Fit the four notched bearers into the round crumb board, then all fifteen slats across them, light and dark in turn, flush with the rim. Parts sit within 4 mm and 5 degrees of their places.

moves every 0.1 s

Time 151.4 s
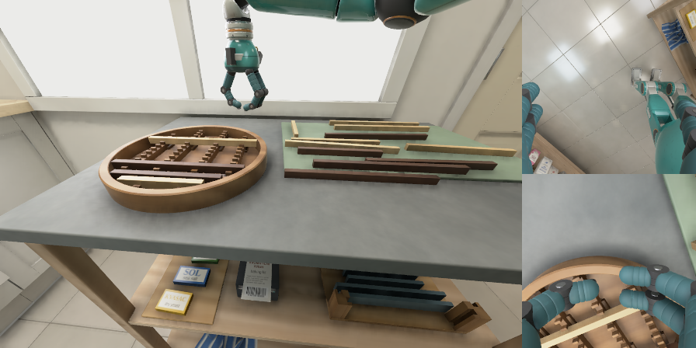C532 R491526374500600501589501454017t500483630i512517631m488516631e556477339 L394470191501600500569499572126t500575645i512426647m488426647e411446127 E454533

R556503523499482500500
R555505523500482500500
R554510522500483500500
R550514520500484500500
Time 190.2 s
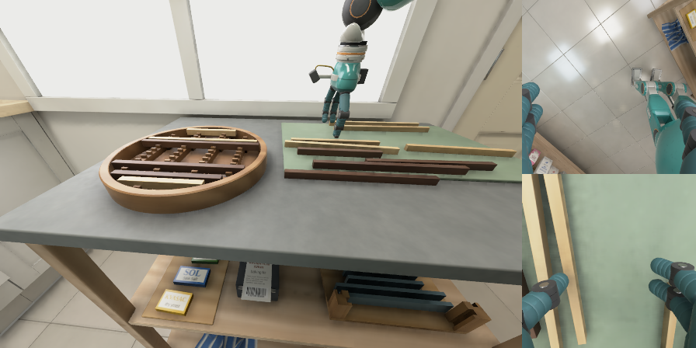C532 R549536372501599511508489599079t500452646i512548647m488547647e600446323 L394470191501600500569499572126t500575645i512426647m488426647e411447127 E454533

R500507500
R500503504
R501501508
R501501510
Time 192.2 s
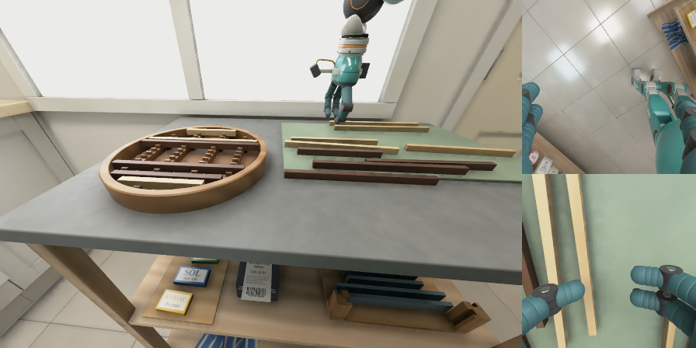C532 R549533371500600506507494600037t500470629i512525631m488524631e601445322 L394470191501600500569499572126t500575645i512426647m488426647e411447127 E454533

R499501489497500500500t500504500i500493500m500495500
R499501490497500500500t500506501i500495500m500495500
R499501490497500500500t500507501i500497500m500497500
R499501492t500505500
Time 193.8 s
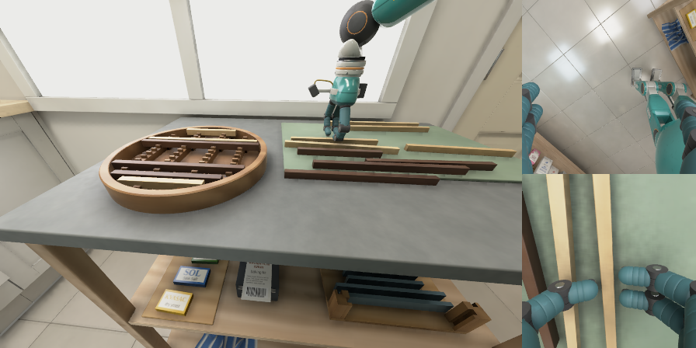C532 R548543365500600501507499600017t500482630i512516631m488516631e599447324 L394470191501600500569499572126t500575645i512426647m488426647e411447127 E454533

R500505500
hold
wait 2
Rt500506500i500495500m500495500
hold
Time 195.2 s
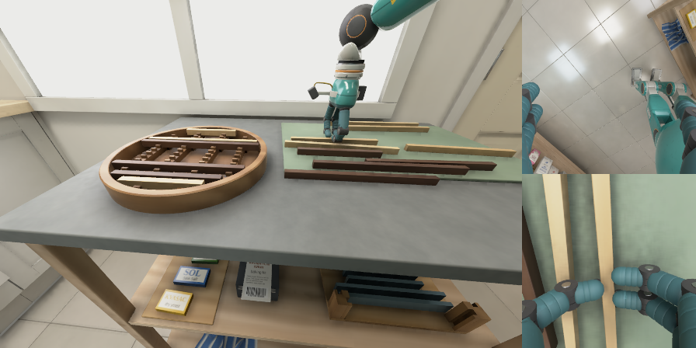C532 R548544365500600501507499600006t500487629i512510630m488510630e599447324 L394470191501600500569499572126t500575645i512426647m488426647e411447127 E454533

R500499500t500505497i500496498m500496498
R500497500
R500492500
R500487500
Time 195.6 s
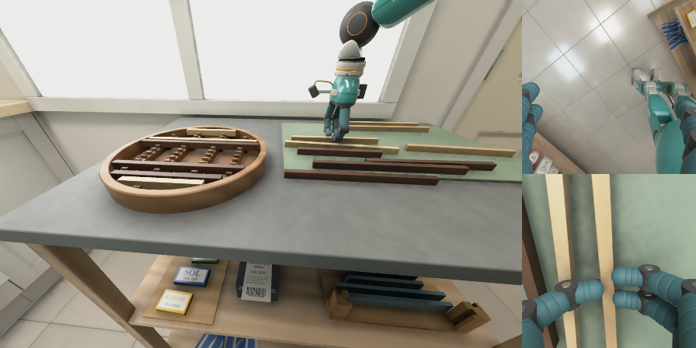C532 R548542365500600501507499600006t500487629i512510630m488510630e599447324 L394470191501600500569499572126t500575645i512426647m488426647e411447127 E454533

R494476500
R484463500
R470463500
R455476500500500500500
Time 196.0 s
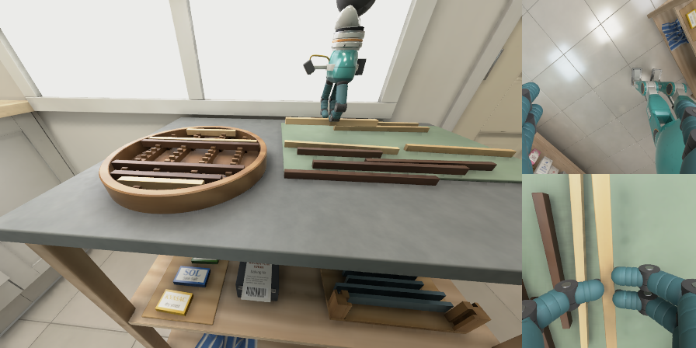C532 R541529365500600501507499600006t500487629i512510630m488510630e599445323 L394470191500600500569499572126t500575645i512426647m488426647e410447127 E454533

R445489500
R442497499
R441499499e454501520
R442500499
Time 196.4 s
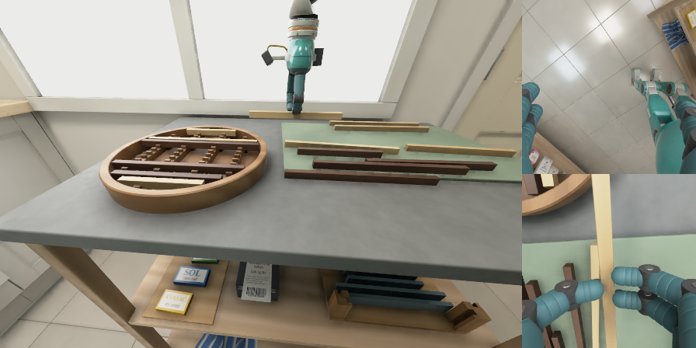C532 R517526364500600501507499600006t500487629i512510630m488510630e581446332 L394470191501600500569500572126t500575645i512426647m488426647e411447127 E454533

R442500500
R443501499
R442501499
R442503500
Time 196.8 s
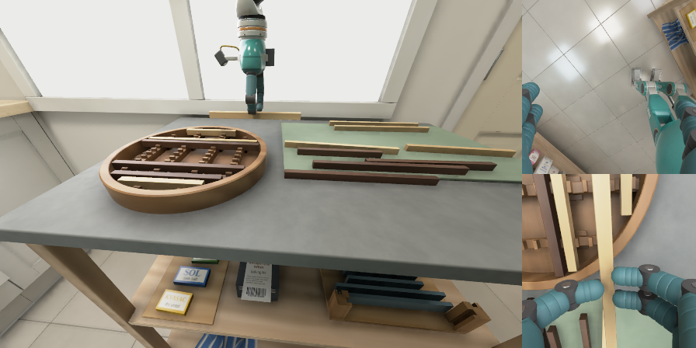C532 R492527363500600500507500600006t500487629i512510630m488510630e559449337 L394471191501600500569500572126t500575645i512426647m488426647e411447127 E454533

R442506499
R445509499e445511496
R453510499
R466509500
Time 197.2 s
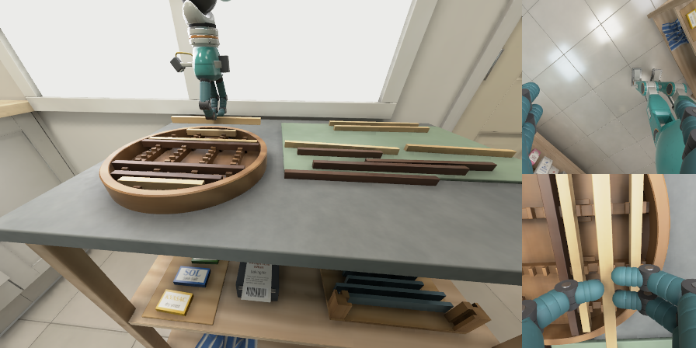C532 R468530362500600500507500600006t500487629i512510630m488510630e536454335 L394471191500600500569500572126t500575645i512426647m488426647e411447127 E454533

R482507500
hold
R499500500
R500500500
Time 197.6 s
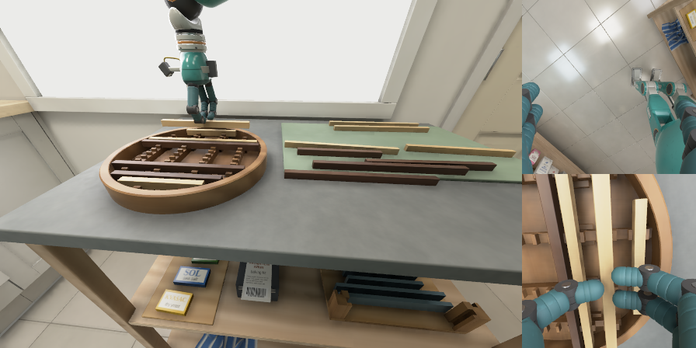C532 R463532362500600501507499600006t500487629i512510630m488510630e531456334 L394471191501600500569499572126t500575645i512426647m488426647e411447127 E454533

hold
R500504500498500501500
R500509500494500501500
R500513500492500501500
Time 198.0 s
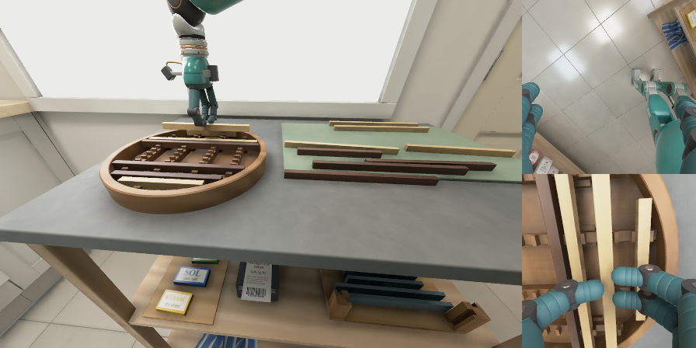C532 R463534362499600495507505600006t500487629i512510630m488510630e530458334 L394471191501600500569499572126t500575645i512426647m488426647e411447127 E454533

R500513500493500501500
R501510501495500500500
R500507500498500500500
R500505501
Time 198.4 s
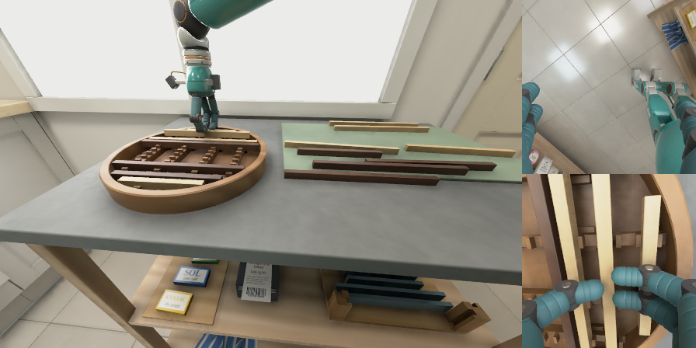C532 R463539362498599489507511599006t500487629i512510630m488510630e528463334 L394471191501600500569499572126t500575645i512426647m488426647e411447127 E454533

R500502503
R500501502504500500500
R500501499510500499500
R500502499511500499500
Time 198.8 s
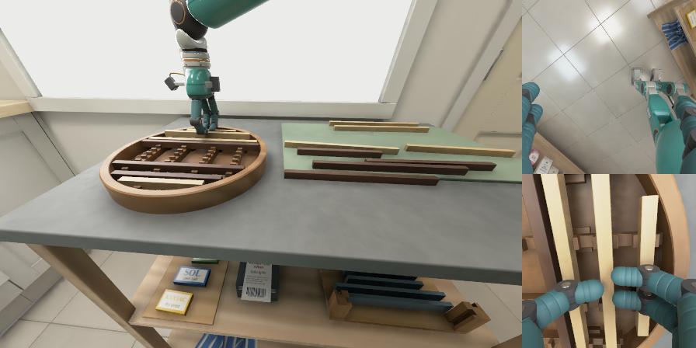C532 R463539362499600498507502600006t500487630i512510630m488510630e529461334 L394471191501600500569499572126t500575645i512426647m488426647e411447127 E454533

R500504499
hold
R500502500
hold
hold
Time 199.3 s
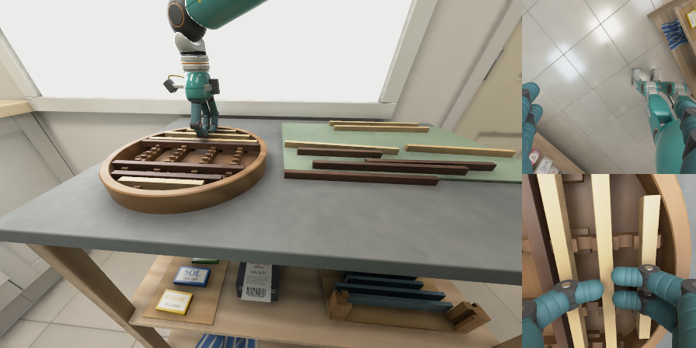C532 R463540362499600501507499600006t500487630i512510630m488510630e530461334 L394471191501600500569499572126t500575645i512426647m488426647e411447127 E454533

hold
Rt500503498i500498499m500498499
R500499500t500499500i500499500m500499500
R500497500t500498500i500502500m500502500
R500494500t500497500i500503500m500503500
R501487500t500493500i500508500m500508500
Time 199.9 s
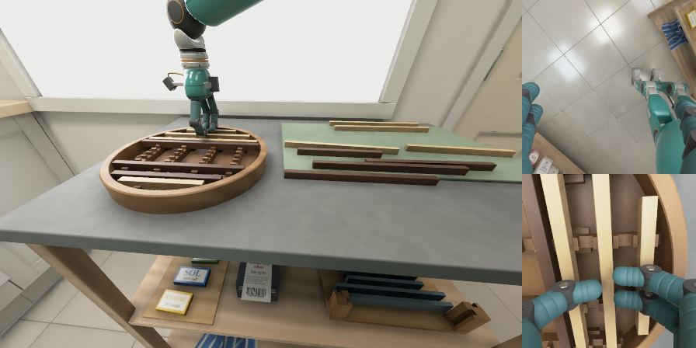C532 R463539362499600501507499600010t500484630i512512630m488512630e530460334 L394471191501600500569499572126t500575645i512426647m488426647e411447127 E454533

R506479499501500500500t500486500i500516500m500516500
R521471496t500481503i500522505m500522505
R539470493501500500500t500482510i500526516m500526516
R553479491t500479515i500520514m500520514e555475504
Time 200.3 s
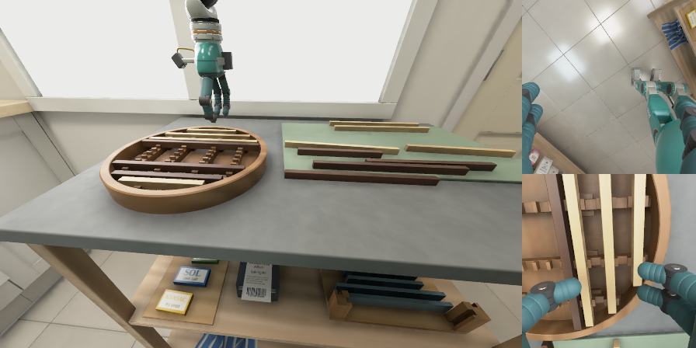C532 R475527360498600503507497600058t500464637i512538642m488538642e542452336 L394471191501600500569499572126t500575645i512426647m488426647e411447127 E454533

R561492490501500499500i500511508m500511508
R563499489t500491506i500506503m500506503
R562500489501499500500
R563500489
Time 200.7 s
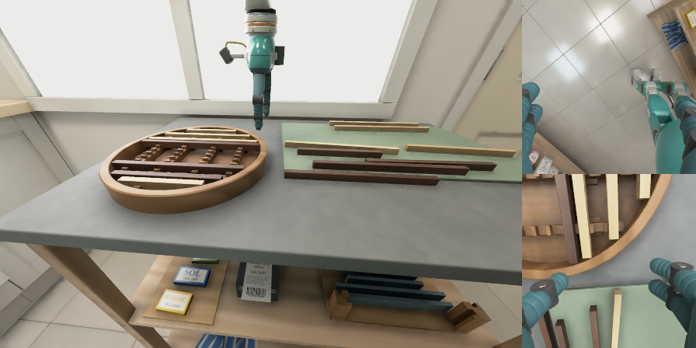C532 R502526356498600505506495600079t500451646i512547647m488547647e569446335 L394471191501600500569499572126t500575645i512426647m488426647e411447127 E454533

R562500488501500499500
R562500489
R563500489500499499500
R563500489501499499500
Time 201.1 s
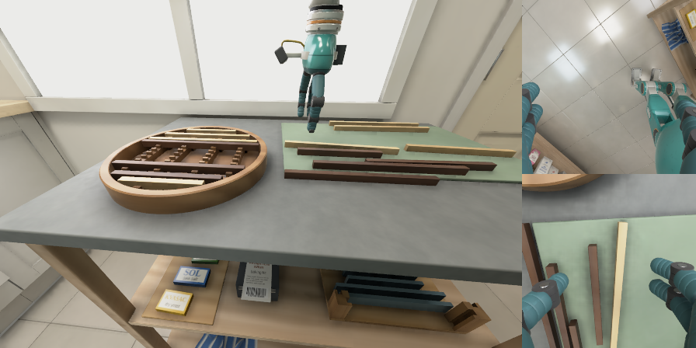C532 R530526352499600507506493600079t500451646i512548647m488548647e594444326 L394471191501600500569499572126t500575645i512426647m488426647e411447127 E454533

R562500489
R562500489501500500500
R563500490e544502454
R563501490501500499500e540504451
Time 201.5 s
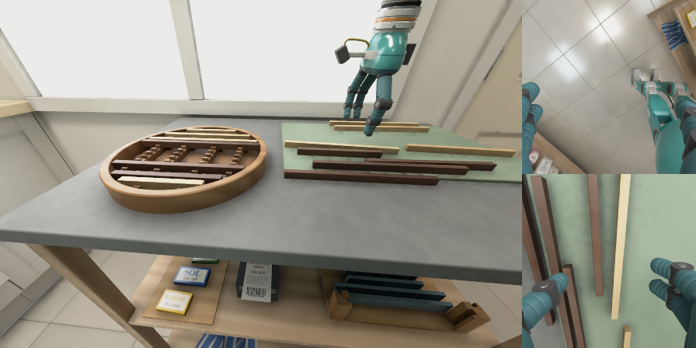C532 R554526349499600509506491599079t500451646i512548647m488548647e616444308 L394471191501600500569499572126t500575645i512426647m488426647e411447127 E454533

R561503489e535504450
R561505489501500499500
R558506490501499500500
R545506492
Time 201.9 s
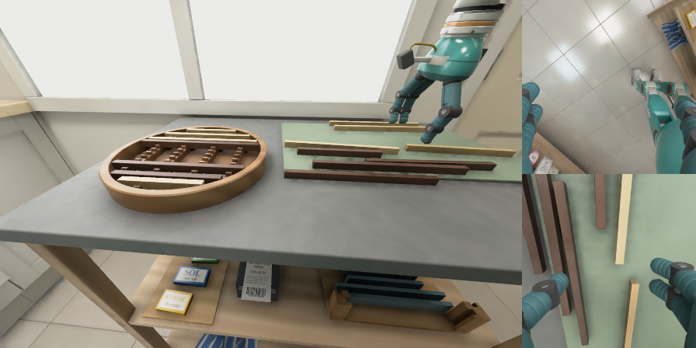C532 R583528344500599510505490599079t500451646i512548647m488548647e628444287 L394470191501600500569499572126t500575645i512426647m488426647e411447127 E454533

R529505495501500499500
R514503499
R504501500
hold
hold
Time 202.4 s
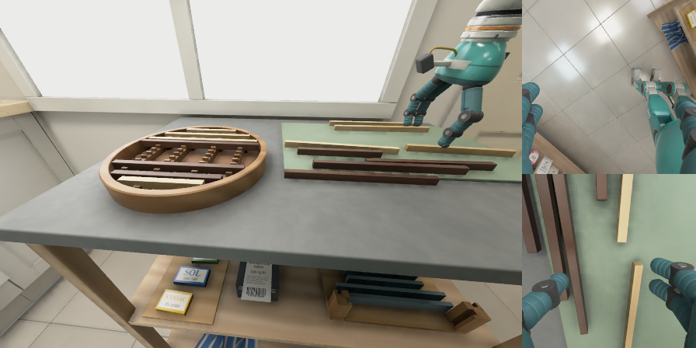C532 R588529343501599511505489599079t500451646i512548647m488548647e630444281 L394470191501600500569499572126t500575645i512426647m488426647e411447127 E454533

R500508500
R500517501
R500519501e494494512
R500517500e493491512
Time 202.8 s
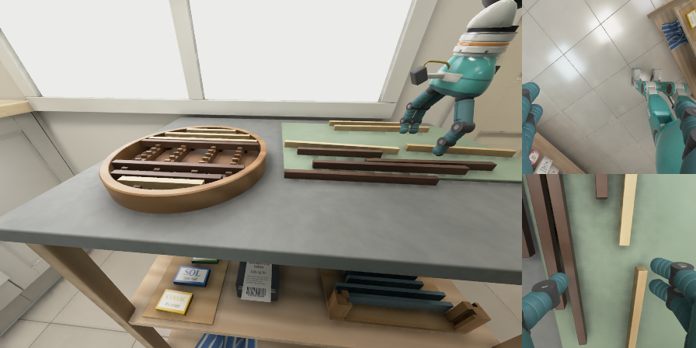C532 R588534343501599511505489599079t500451646i512548647m488548647e629443284 L394470191501600500569499572126t500575645i512426647m488426647e411447127 E454533

R500513500e495494509
R500508501
R500503503
R500501506
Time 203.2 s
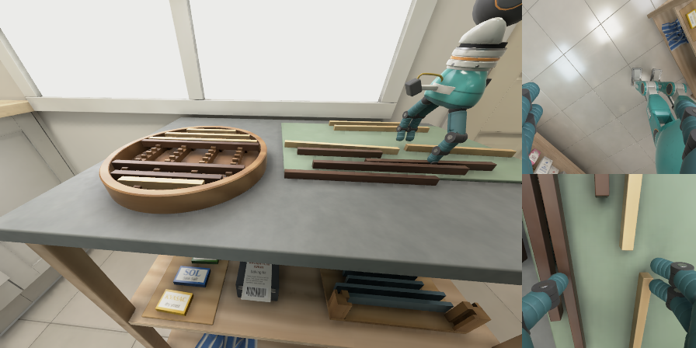C532 R588538344501599511505489599080t500451645i512548647m488548647e627441287 L394471191501600500569499572126t500575645i512426647m488426647e411447127 E454533

R500501509
R500501509
R500501509
R501501509t500502500
